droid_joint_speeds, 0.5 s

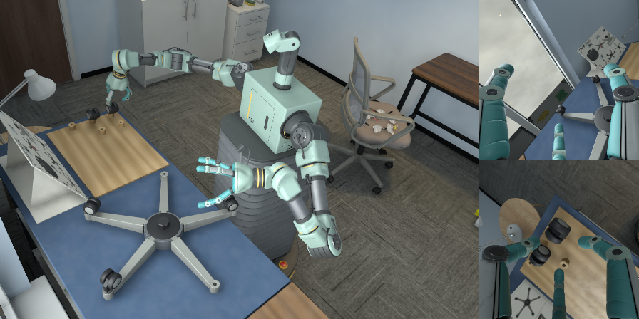R joints 61 66 -46 89 104 -129 -47, 498 -569 147, 13 -31 -94, -23 91 -34, 68, tips 0 -42 146, 36 21 147, -36 21 146. L joints 24 54 7 144 -144 70 -85, 477 248 366, 88 -47 -8, -47 -88 -4, 142, tips 0 82 147, 71 -41 147, -71 -41 147. Torso joints 339. Base. Camera 884 951 1172, -45 -60 -66, -85 51 12

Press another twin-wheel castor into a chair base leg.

[-0.07, -0.04, 0.02, -0.12, -0.16, 0.12, -0.11, 0.52, 0.000, 0.000, 0.000, 0.000, 0.000, 0.000, 0.000, 0.000, 0.000, 0.00, 0.00, 0.00, 0.00, 0.00, 0.00, 0.00, 0.00, 0.000, 0.000, 0.000, 0.000, 0.000, 0.000, 0.000, 0.000, 0.000, 0.000, 0.000, 0.000, 0.000]
